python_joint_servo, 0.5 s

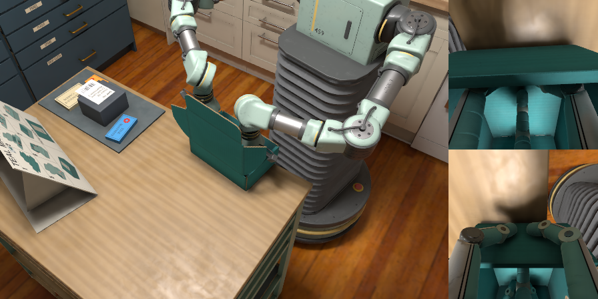R joints 93 29 -108 95 -112 84 66, 518 -134 35, 0 5 -100, -90 44 2, 23, tips 0 -19 144, 15 6 143, -21 12 146. L joints 75 17 -82 88 -142 113 64, 514 40 18, 0 -1 -100, 86 52 0, 23, tips 0 19 147, 17 -10 147, -16 -11 146. Torso joints 319. Base. Camera 1103 551 1031, -44 -46 -77, -71 70 -1
right.servo_j([1.626, 0.515, -1.885, 1.650, -1.950, 1.468, 1.150])
right.gripper.move(0.023)
right.move_thumb(0.000, -0.019, 0.144)
right.move_index(0.015, 0.006, 0.143)
right.move_middle(-0.021, 0.012, 0.146)
left.servo_j([1.303, 0.291, -1.436, 1.530, -2.473, 1.964, 1.114])
left.gripper.move(0.023)
left.move_thumb(0.000, 0.019, 0.147)
left.move_index(0.017, -0.010, 0.147)
left.move_middle(-0.016, -0.011, 0.146)
torso.move(0.319)
base.move(0.000, 0.000, 0.000)

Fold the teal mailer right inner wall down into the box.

right.servo_j([1.640, 0.525, -1.883, 1.655, -1.941, 1.477, 1.137])
right.gripper.move(0.000)
right.move_thumb(0.000, 0.001, 0.136)
right.move_index(-0.006, 0.001, 0.133)
right.move_middle(0.009, -0.008, 0.128)
left.servo_j([1.287, 0.291, -1.443, 1.524, -2.479, 1.952, 1.117])
left.gripper.move(0.028)
left.move_index(0.023, -0.015, 0.151)
left.move_middle(-0.017, -0.010, 0.147)
